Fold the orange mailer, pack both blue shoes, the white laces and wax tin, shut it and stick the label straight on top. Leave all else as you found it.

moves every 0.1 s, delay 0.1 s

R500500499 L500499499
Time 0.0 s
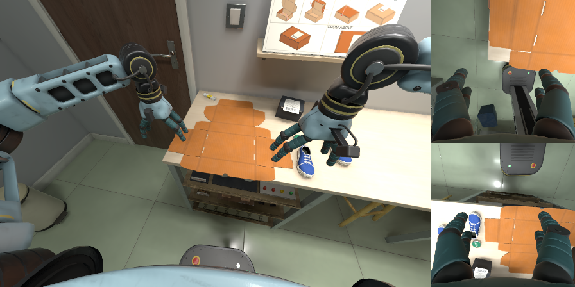C550 R554573302500600500400500509112t519434631i519566631m481566631r481434631e611513252 L456586335500600500600500491112t519566631i519434631m481434631r481566631e395541289

R500497499 L500497499
R500490499e499491501 L500490499e501491501
R500480499e499482501 L500480499e501482501
R500472499e499474501 L500472499e501474501
R500468498e499471501 L500468499e501471501
R500470498e500471501 L500470499e501471501
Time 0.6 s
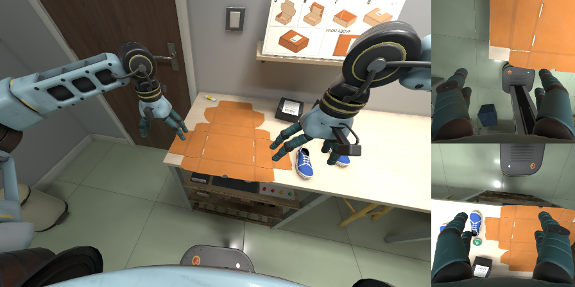C550 R554572302500600500400500509112t519434631i519566631m481566631r481434631e611513251 L456585335500600500600500491112t519566631i519434631m481434631r481566631e395541289

R500477499e500473502 L500476499e500474500
hold
R500494499
hold
hold
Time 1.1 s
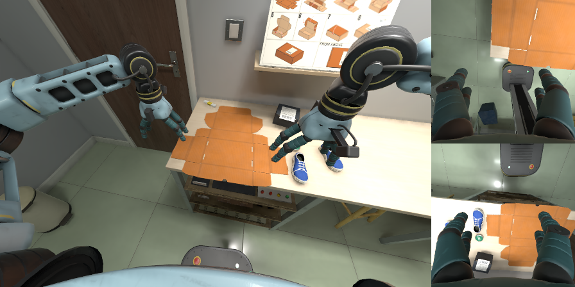C550 R554573302500600500400500509112t519434631i519566631m481566631r481434631e611513252 L456587335500600500600500491112t519566631i519434631m481434631r481566631e395541289

hold
hold
B498506497
B494518489
B489534480
B485546474
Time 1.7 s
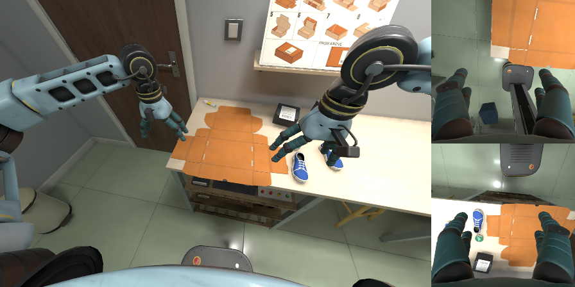C550 R553573302499600500400499509112t519434631i519566631m481566631r481434631e609513251 L456586334499600499600500491112t519566631i519434631m481434631r481566631e393541289

B483550472
B485547474
B488536479
B494520488
hold
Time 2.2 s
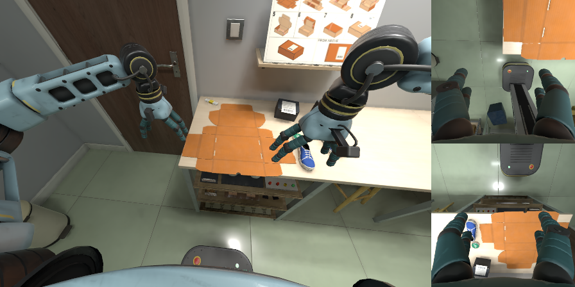C550 R554572303500600500400500509112t519434631i519566631m481566631r481434631e613514253 L457586335501600500600499491112t519566631i519434631m481434631r481566631e398541290

hold
hold
hold
hold
hold
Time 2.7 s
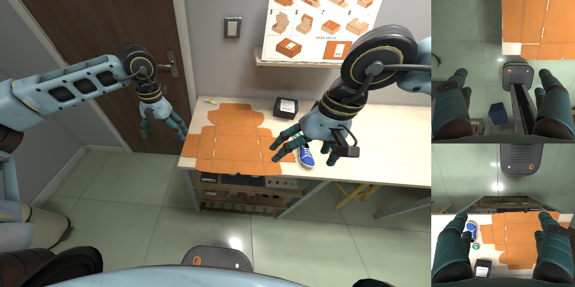C550 R553573302500600500400500509112t519434631i519566631m481566631r481434631e610513251 L456586334500600500600500491112t519566631i519434631m481434631r481566631e394541289

hold
hold
hold
hold
hold
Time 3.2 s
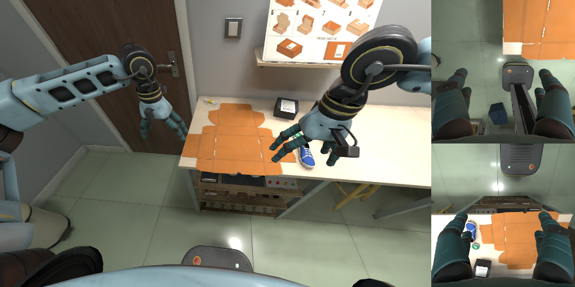C550 R554573302500600500400500509112t519434631i519566631m481566631r481434631e611513252 L456586335500600500600500491112t519566631i519434631m481434631r481566631e395541289

hold
R497501499500499502500
R492502499499496505500
R483504498498493511500e500502503
R472506498497489517500e500503504
